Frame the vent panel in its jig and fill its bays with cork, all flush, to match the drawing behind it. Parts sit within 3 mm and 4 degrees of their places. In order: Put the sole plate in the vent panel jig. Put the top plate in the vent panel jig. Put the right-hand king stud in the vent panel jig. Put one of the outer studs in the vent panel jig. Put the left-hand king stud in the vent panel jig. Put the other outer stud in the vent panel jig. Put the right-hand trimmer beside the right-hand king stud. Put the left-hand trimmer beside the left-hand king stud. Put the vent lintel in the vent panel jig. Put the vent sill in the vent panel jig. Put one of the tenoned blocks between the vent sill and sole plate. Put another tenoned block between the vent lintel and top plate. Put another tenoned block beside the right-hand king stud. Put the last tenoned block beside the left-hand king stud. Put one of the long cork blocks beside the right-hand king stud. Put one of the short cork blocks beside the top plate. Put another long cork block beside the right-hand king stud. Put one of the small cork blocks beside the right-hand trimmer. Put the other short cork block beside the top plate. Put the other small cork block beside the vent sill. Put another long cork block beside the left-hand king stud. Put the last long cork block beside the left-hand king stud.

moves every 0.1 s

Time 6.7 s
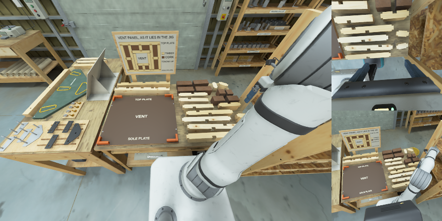C552 R611600347500600500600500508102e549515283 E498552

R465511521500491500460
R457513525500489500460
R454514527500487500464
R453515528501487501500
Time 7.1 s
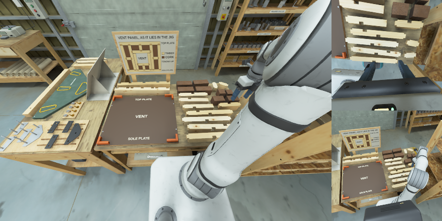C552 R595605356501600500597499523066e546514284 E498552

R453515528501487501500
R453515528501487501500
R452515528500487500500
R452515528500488500500
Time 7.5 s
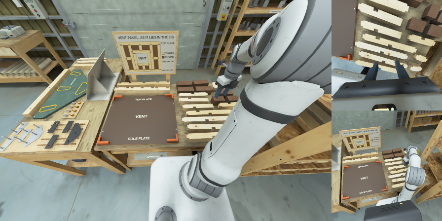C552 R576611367500600500592499540048e543515289 E498552

R453515529501488501500
R453514528501487501500
R453514528501487501500
R453515528501487500500
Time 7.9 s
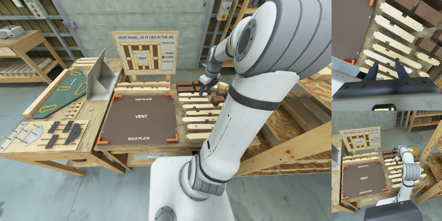C552 R556617378500600501583499555048e540517296 E498552

R453515529500487501500
R453515529500487501500
R453515529501487501500
R453515528501487500500
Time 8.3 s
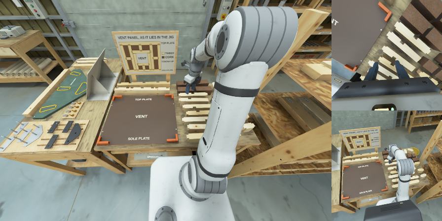C552 R535624391500600501570499571048e536521307 E498552

R453515528501488500500
R453515529501488501500
R453515529501487501500
R453515528500487500500
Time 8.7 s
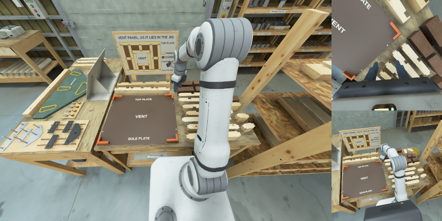C552 R515630402500600502556499583048e528527319 E498552

R453515528500487500500
R453515529501487501500
R453515529501487501500
R453515528501488500500
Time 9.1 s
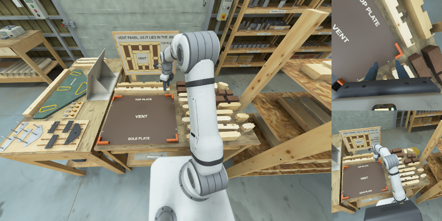C552 R496636413500600502540499591048e519536331 E498552

R453515528501488500500
R453515528501487501500
R453515529501487501500
R453516529501487500500
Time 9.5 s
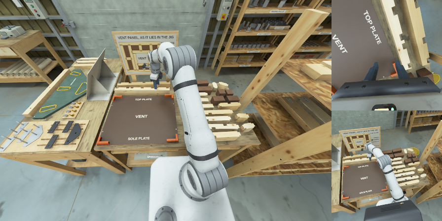C552 R477642424499600502524498597048e509549341 E498552

R453516528500487500500
R454515528500487500500
R455515528501488500500
R460516524501490501500
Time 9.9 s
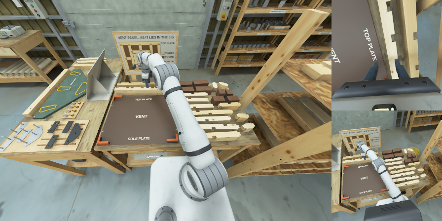C552 R458648435500600502506498600048e498569351 E498552

R467516519501492501500
R480513513501494501500
R489510507
R496505503
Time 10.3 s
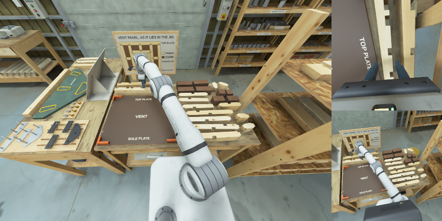C552 R450654440499600502499498600048e492587355 E498552

R499502501
hold
hold
hold
hold
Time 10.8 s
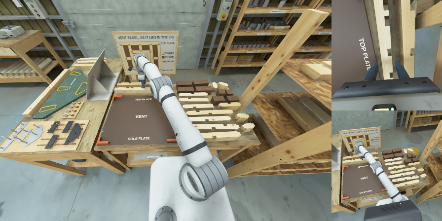C552 R450654440498600503499497600048e492588356 E498552

R499507500
R499514500500499499500
R499519500
R499519500
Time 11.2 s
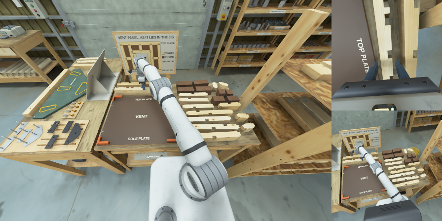C552 R450659440499600503498497600048e492590356 E498552

R500519500
R500519500
R500518500
R500516500
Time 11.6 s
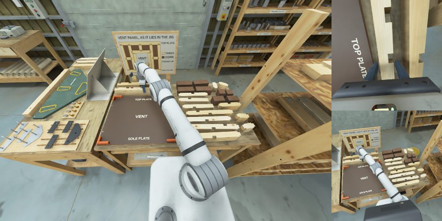C552 R450667440499600503498497600048e491594357 E498552

R500509500
hold
hold
R500499500500500500478
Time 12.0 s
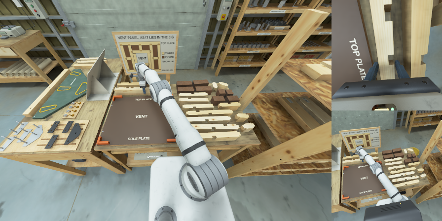C552 R450669440499600503499497600048e491595357 E498552

hold
hold
hold
hold
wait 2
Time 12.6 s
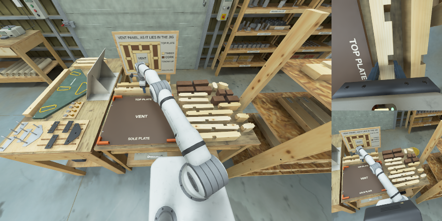C552 R450669440499600502499498600037e491595357 E498552

hold
R500493500
R500484500
R500467500
R500455498
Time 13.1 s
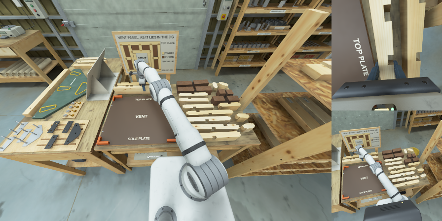C552 R450661440500600502498498600037e491593356 E498552

R501449489
R503455478
R504467463
R504482452
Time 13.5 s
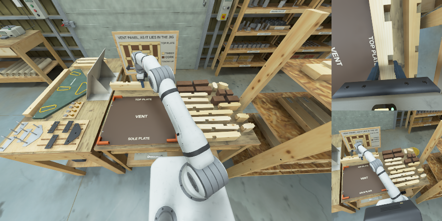C552 R451646430499600503499497600037e493572350 E498552

R504492445499500500500
R503496444499499500500
R504497444
R504498443499499500500
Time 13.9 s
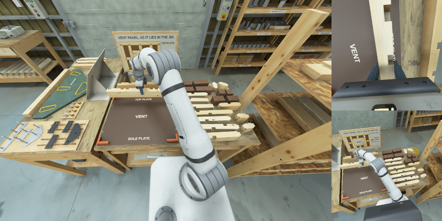C552 R453645407499600503498497600037e496550335 E498552

R504498443
R503498444
R503497444499499500500
R503497444
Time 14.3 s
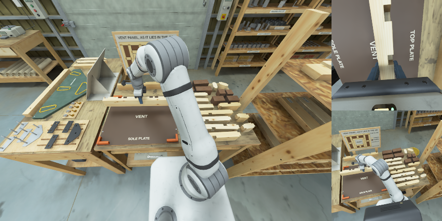C552 R454645385499600502497498600037e498537322 E498552

R504497444
R504498444
R504498444499499500500
R503498444
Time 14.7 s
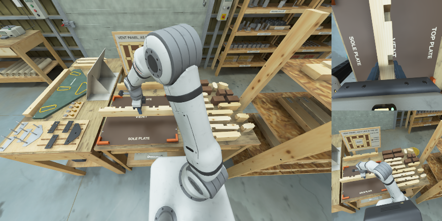C552 R456645362499600502496498600037e502528309 E498552

R503498444
R503498444
R504501445499499500500
R503505448
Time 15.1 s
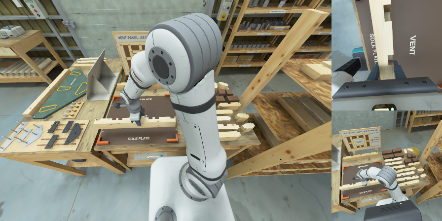C552 R457646342499600501496499600037e505522297 E498552

R502514458
R502520470
R501520484
R500515493
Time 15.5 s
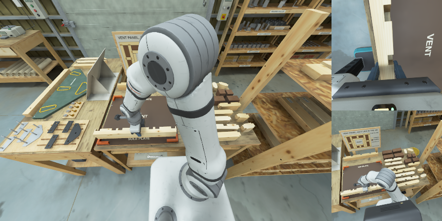C552 R458653329500600501495499600037e503521294 E498552

R500507498
hold
hold
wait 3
R500498500500500501500
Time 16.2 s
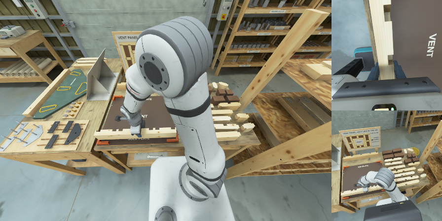C552 R458655329500600501495499600037e502522295 E498552

hold
hold
R501503500
R501507500500499501500
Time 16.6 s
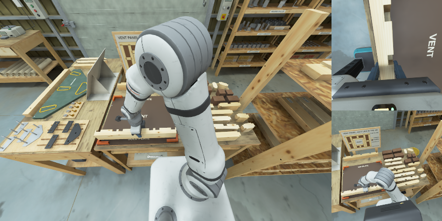C552 R458657329499600500495499600037e502522295 E498552

R501509500
R500507500
R500506499
R500505500
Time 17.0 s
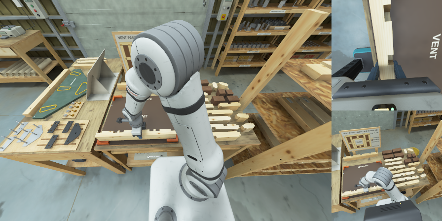C552 R459660329499600500494499600037e499524297 E498552

R500503500
R500500500
hold
hold
hold
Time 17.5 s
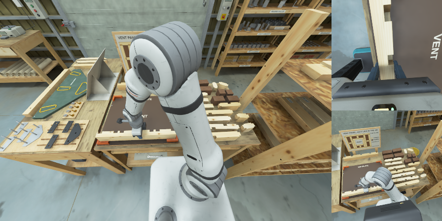C552 R458661329499600500494499600037e498524298 E498552

R500502500
R500506499
R500507498500501500500
R500505498
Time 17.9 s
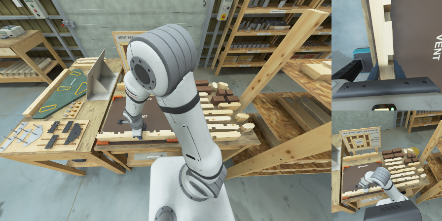C552 R458664328499600501495499600037e497525298 E498552

R500503497
R500503498500500500511
hold
R500500499
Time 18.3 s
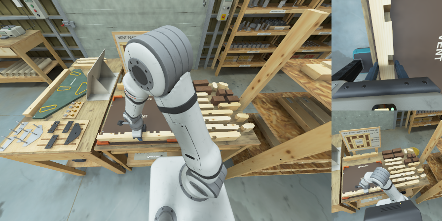C552 R458665328499600501495499600049e496526299 E498552

hold
hold
hold
R501493500
R501483500500500500509
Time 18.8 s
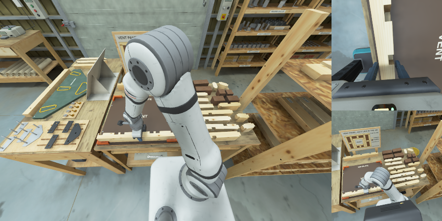C552 R458664328499600501495499600048e496526299 E498552

R500467501
R499458505
R497464523502500501500
R494479543503500501500
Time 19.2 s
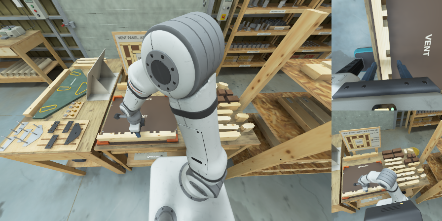C552 R458650332498600502495498600057e505520293 E498552

R492493557504500502500
R492500560505499502500
R493502559505499502500
R493502559505500502500
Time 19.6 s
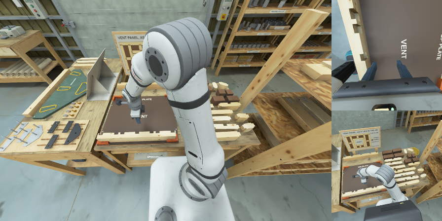C552 R455648354496600507495493600057e502524303 E498552

R492502560506500502500
R492502559506500503500
R492501559506500503500
R492502560506500503500
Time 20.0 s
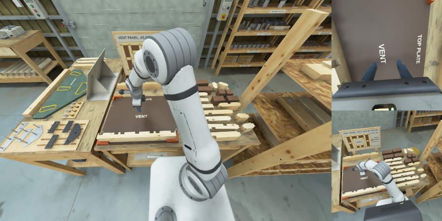C552 R451649378492599514495486599057e499531314 E498552

R492502560506500502500
R492502559505500502500
R493501559505500502500
R493502559506500503500
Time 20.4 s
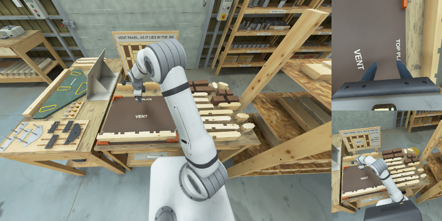C552 R449649399490598519496480598057e497540326 E498552

R492502559506500503500
R492502559506500503500
R492501559506500502500
R492501559506500502500
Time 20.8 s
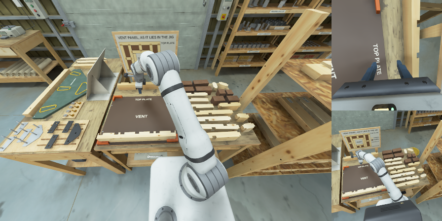C552 R445650426486595527497472596057e495553338 E498552

R492502559505500503500
R492505557505500503500
R493509550505500502500
R494513540504500502500
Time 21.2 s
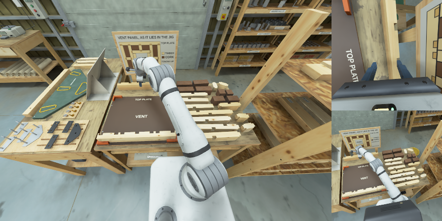C552 R442651446484593532497467594057e493572350 E498552

R496514525503500501500
R498513512
hold
R499502500
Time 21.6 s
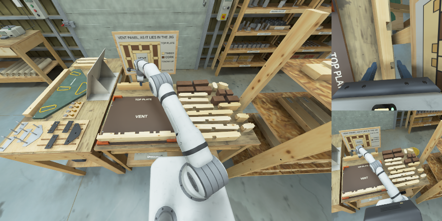C552 R441656455483592535498464593057e492582354 E498552

hold
hold
R499507503
R497514505
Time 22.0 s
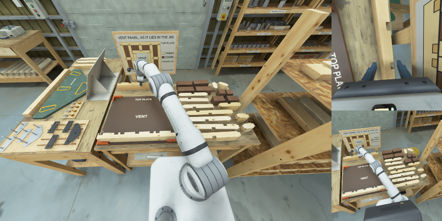C552 R441657456482592536498464593057e492583354 E498552

R496521507500500501500
R496520508
R497518507
R497516506
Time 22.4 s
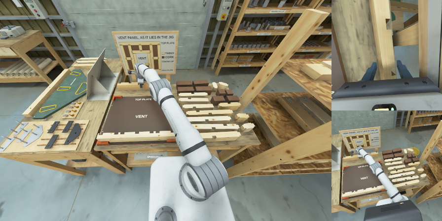C552 R439665459482592535498464593057e491594356 E498552

R498510504
hold
R500499500
R500499500500500500469
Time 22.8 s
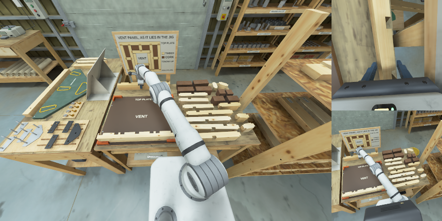C552 R439668460482592536498464593057e491598357 E498552

R500500500
hold
hold
hold
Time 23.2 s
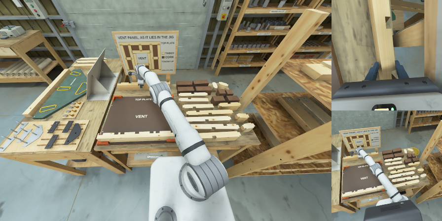C552 R439668460482592535498464593046e491598357 E498552

hold
hold
hold
hold
hold
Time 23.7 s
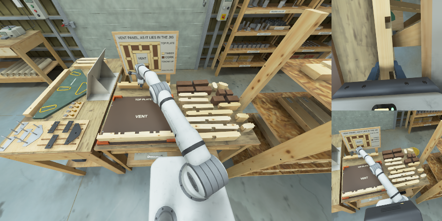C552 R439666460482592536499464593037e490598357 E498552

R500497500
R500488500
R499469500
R500450499
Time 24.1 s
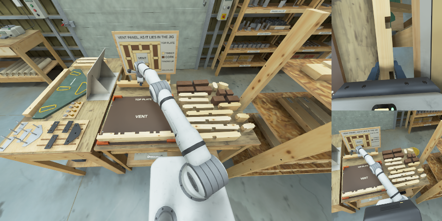C552 R439662459482592535498464593037e491595356 E498552

R502441492500502500500
R505446482497505500500
R507459465493512501500
R508473450489518501500
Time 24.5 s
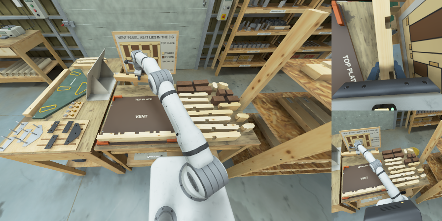C552 R440642453484593532506468595037e492577352 E498552

R508487441486522500500
R508494438484524499500
R509499439484527499500
R509499441485530499500
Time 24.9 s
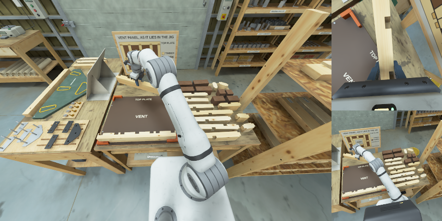C552 R445639426493599515545490589037e494558341 E498552

R508498447487532499500
R507499456489535498500
R507499466492536498500
R506499474494537499500
